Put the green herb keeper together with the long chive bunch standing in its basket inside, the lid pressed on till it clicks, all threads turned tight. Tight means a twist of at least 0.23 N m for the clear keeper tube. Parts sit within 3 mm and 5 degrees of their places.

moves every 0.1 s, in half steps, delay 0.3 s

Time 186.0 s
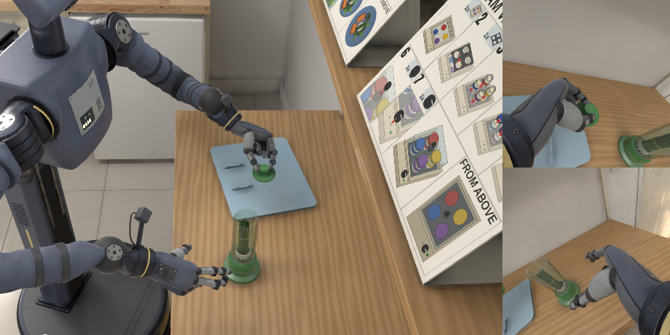C545 R490753422551558564578500437096t515492624i524602626m506603625r490540566l479539560e375705375 L523755499521559422403500474009t515470624i516437625m506455563r489457556l478458551e462767596

L480454406500520500500
L480452406500520500500
L480452406500520500500e540460425
L481458411500520500500e547444442
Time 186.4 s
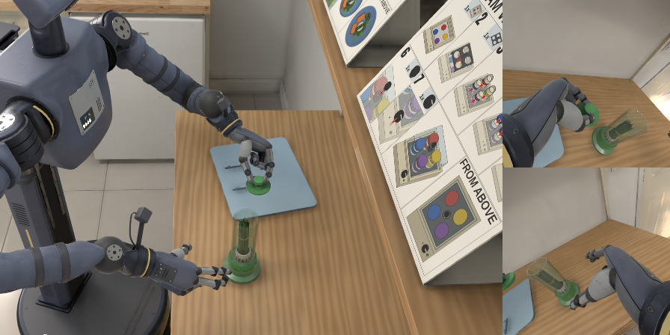C545 R490753422551558564578500437096t515492624i524602626m506603625r490540566l479539560e376705375 L518745478508559419401499489009t515470624i516437625m506455563r489457556l478458551e472764579

L484466418500518500500e537448449
L487486440500512500500e517472461
L494512470498506501500
L498524494
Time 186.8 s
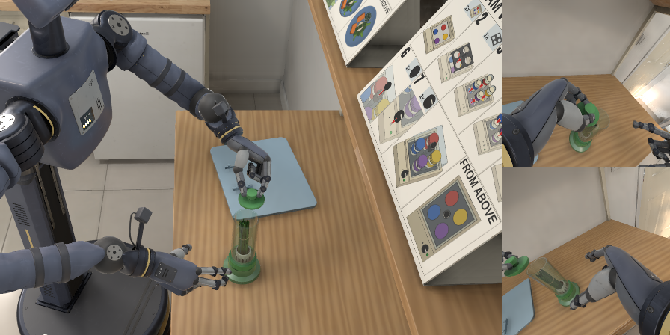C545 R490753422551558564578500437096t515492624i524602626m506603625r490540566l479539560e376705375 L514735458496559419400499504009t515470624i516437625m506455563r489457556l478458551e481755563

L502514503
L502504503
hold
hold
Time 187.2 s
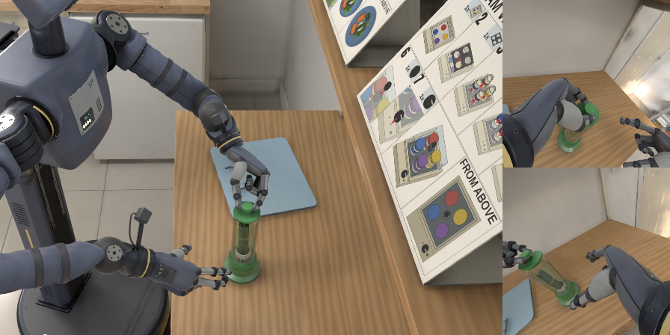C545 R490753422551558564578500437096t515492624i524602626m506603625r490540566l479539560e376705375 L512736449491559420401498510009t515470624i516437625m506455563r489457556l478458551e482753558

L498506501501500502500
L500512503
L501516502501500502500
L501516502
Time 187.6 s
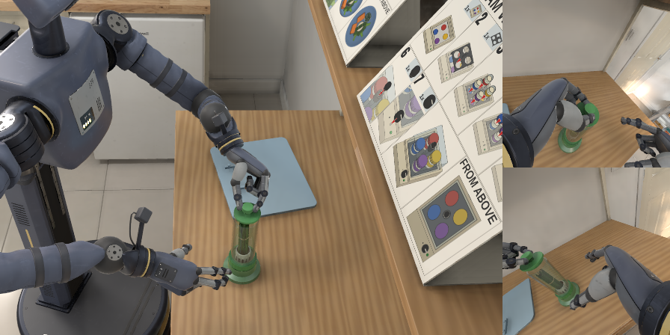C545 R490753422551558564578500437096t515492624i524602626m506603625r490540566l479539560e376705375 L512737450491559419401498510009t515470624i516437625m506455563r489457556l478458551e482753558

L500516500
L500514500t506462482i507536481
L500508500
hold
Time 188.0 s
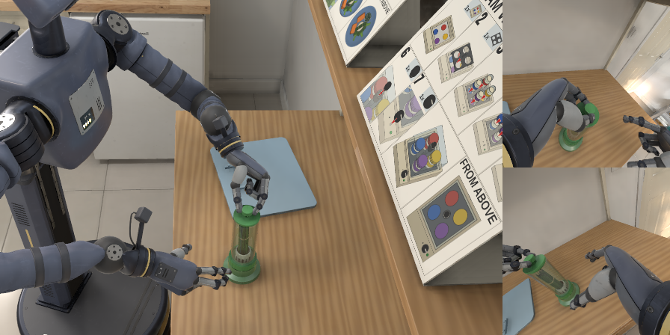C545 R490753422551558564578500437096t515492624i524602626m506603625r490540566l479539560e376705375 L512740450490559420401497510009t515471624i516437625m506455563r489457556l478458551e481754559

hold
L500510500
L501516502
L501520502
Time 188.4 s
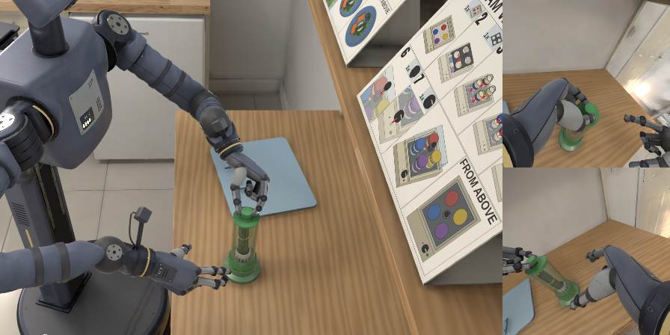C545 R490753422551558564578500437096t515492624i524602626m506603625r490540566l479539560e376705375 L512741450490559420401498510009t516471624i515437625m506455563r489457556l478458551e481755559

L500522500
L500526500
L502528499
L502528499
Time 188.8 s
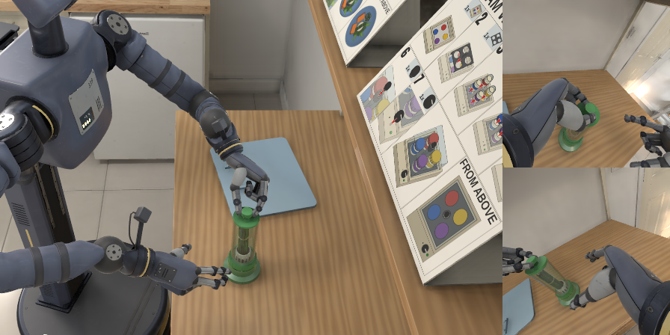C545 R490753422551558564578500437096t515492624i524602626m506603625r490540566l479539560e376704375 L512741450490558419401498511009t517471624i515438625m506455563r489457556l478458551e480756560

L502526499
L502520499
L502514499
L502508499
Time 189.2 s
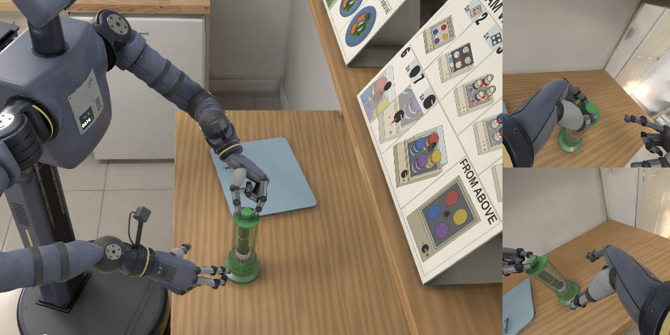C545 R489753422551558564578500437096t515492624i524602626m506603625r490540566l479539560e376704375 L512742450491557419401499511009t518471624i516437625m506455563r489457556l478458551e480756560

L502502499
L500498500
L500494500
L500494500
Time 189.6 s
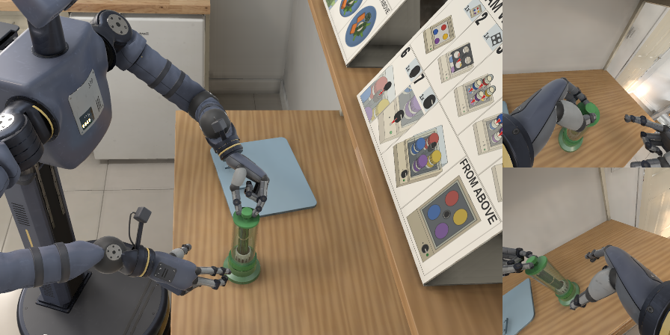C545 R490753422551558564578500437096t515492624i524602626m506603625r490540566l479539560e376705375 L512741450491558419401498511009t517471624i516438625m506455563r489457556l478458551e480756560

hold
hold
L500500500
L500502500
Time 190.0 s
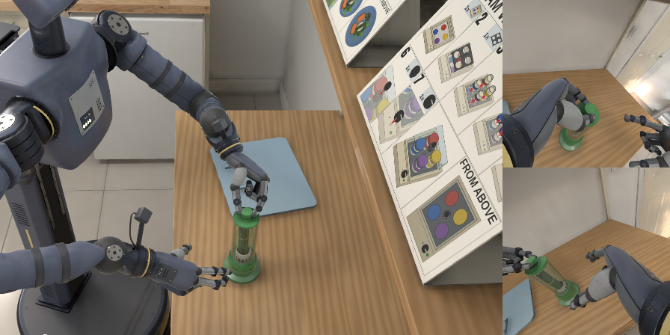C545 R490753422551558564578500437096t515492624i524602626m506603625r490540566l479539560e376705375 L512741450490559420401497510009t516471624i515437625m506455563r489457556l478458551e481755559

hold
hold
L500502500501500502500
Lt505470488i506529487
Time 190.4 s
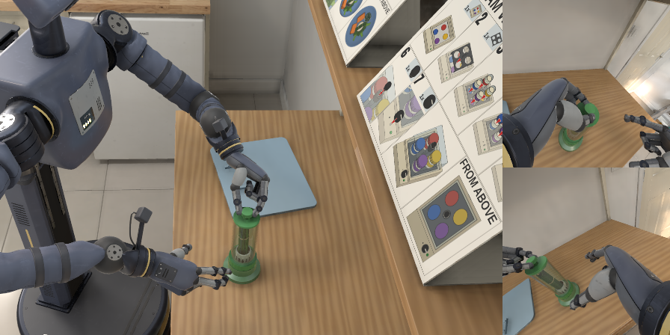C545 R490753422551558564578500437096t515492624i524602626m506603625r490540566l479539560e376705375 L512741450490559420401497510009t515471624i515437625m506455563r489457556l478458551e480755559

Lt501489497i501510497
Lt500501500i500499500
Lt500502500i500498500
Lt500503500i500497500
Lt500503500i500496500
Lt500512499i500488500m500502503r500500503l500501504
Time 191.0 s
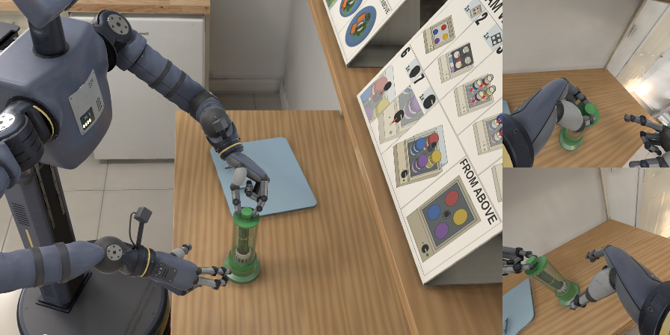C545 R490753422551558564578500437096t515492624i524602626m506603625r490540566l479539560e376705375 L512741450490559420401497510012t515473624i515436625m506455563r489457556l478458551e481755559

Lt500518500i500481500m500501506r500501504l500501503
Lt500515500i500485500m500500506r500502507l501502506
Lt500508500m500500506r500501504l501500503
Lt500502500m500500506r500499503l500500503
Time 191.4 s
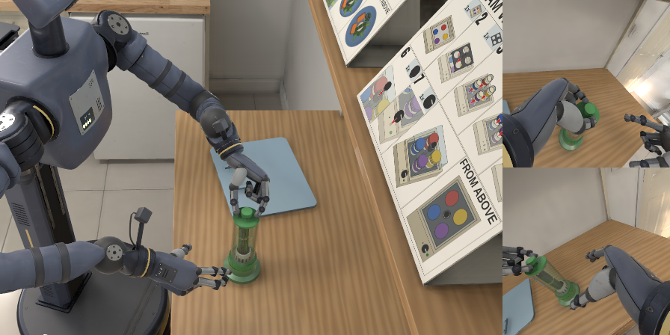C545 R490753422551558564578500437096t515492624i524602626m506603625r490540566l479539560e376705375 L512741450490559420401497510024t515481624i515427625m506456565r490458558l478459553e481755559

Li500499500r500500502l500500502
Lr500500502
hold
Lr500501501l501500501
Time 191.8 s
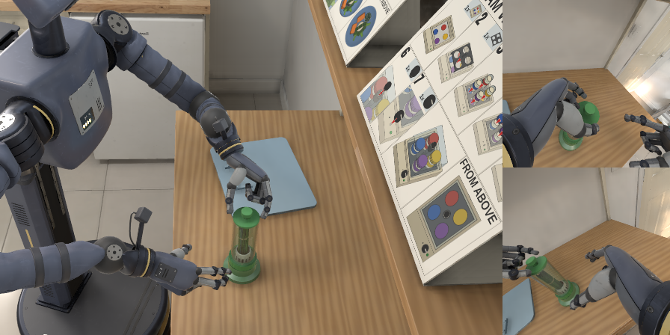C545 R490753422551558564578500437096t515492624i524602626m506603625r490540566l479539560e376705375 L512741450490559420401497510041t515492624i515415625m506456573r490458563l478460557e481755559

hold
Lr500501501
L501498502
L501496504l500501500
L503490518
L504482534e508492529
L506474550e512488541
L507468561e512488548
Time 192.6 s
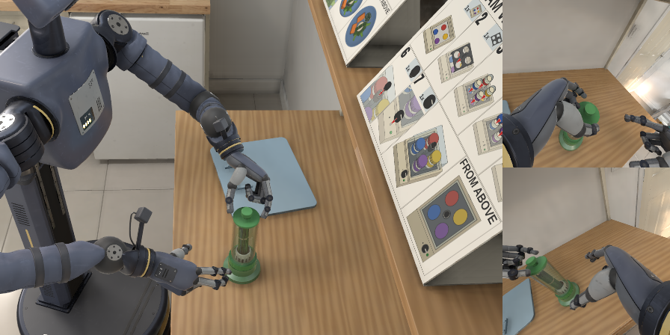C545 R490753422551558564578500437096t515492624i524602626m506603625r490540566l479539560e376705375 L512741450490559420401497510041t515492624i515415625m506456574r490460566l479461559e481755559

L507466566e509488550
L507468561e506486547
L506474547
L503482532
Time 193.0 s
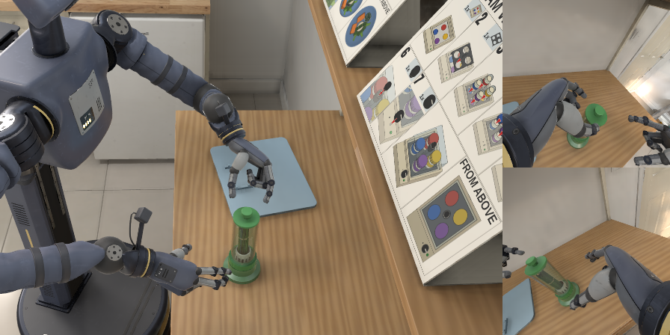C545 R490753422551558564578500437096t515492624i524602626m506603625r490540566l479539560e375705375 L513736460490559420401497510041t515492624i515415625m506456574r490460566l478461559e483753567

L502492516
hold
hold
hold
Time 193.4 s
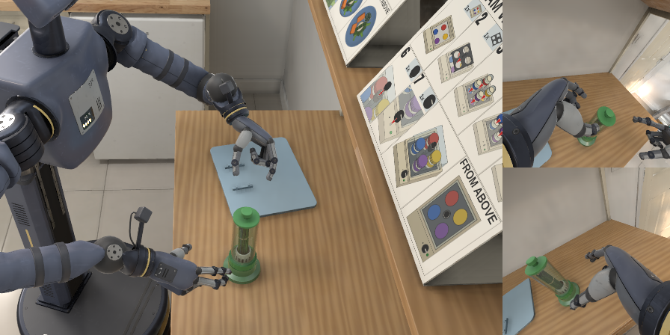C545 R490753422551558564578500437096t515492624i524602626m506603625r490540566l479539560e376704375 L514730470490559420401497510041t515492624i515415625m506456574r490460566l478461559e484751575

hold
hold
hold
hold
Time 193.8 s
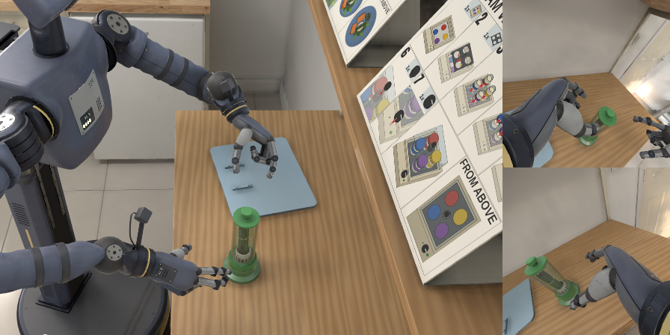C545 R490753422551558564578500437096t515492624i524602626m506603625r490540566l479539560e376704375 L514730471490559420401497510041t515492624i515415625m506456574r490460566l478461559e484751575

hold
hold
hold
hold
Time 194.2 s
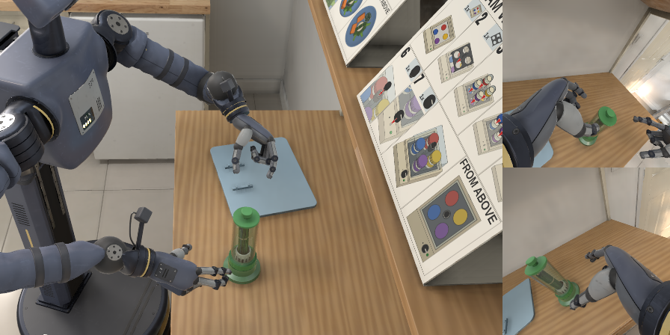C545 R490753422551558564578500437096t515492624i524602626m506603625r490540566l479539560e376704375 L514730471490559420401497510041t515492624i515415625m506456574r490460566l478461559e484751575

done
